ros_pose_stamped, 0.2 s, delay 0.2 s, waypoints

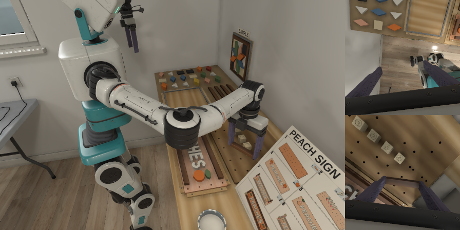R 481 -443 62, 1 -1 -100, 27 -96 1, 101. L 289 341 321, 0 0 -100, 0 -100 0, 128. Base. Camera 30 -865 635, 30 77 -56, 91 -41 -8
right_pose: {position: {x: 0.4812, y: -0.4433, z: 0.0620}, orientation: {x: 0.991, y: 0.135, z: 0.005, w: 0.004}}
right_gripper: {position: 0.1007}
left_pose: {position: {x: 0.2893, y: 0.3405, z: 0.3208}, orientation: {x: 1.000, y: 0.000, z: -0.001, w: 0.001}}
left_gripper: {position: 0.1280}
base: {forward: 0.0000, left: 0.0000, turn_left: 0.000}

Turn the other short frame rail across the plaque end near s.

right_pose: {position: {x: 0.3836, y: -0.4649, z: 0.0620}, orientation: {x: 0.933, y: 0.359, z: 0.000, w: 0.000}}
right_gripper: {position: 0.0887}
left_pose: {position: {x: 0.2901, y: 0.3401, z: 0.3209}, orientation: {x: 1.000, y: 0.000, z: 0.000, w: 0.000}}
base: {forward: 0.0000, left: 0.0001, turn_left: 0.000}
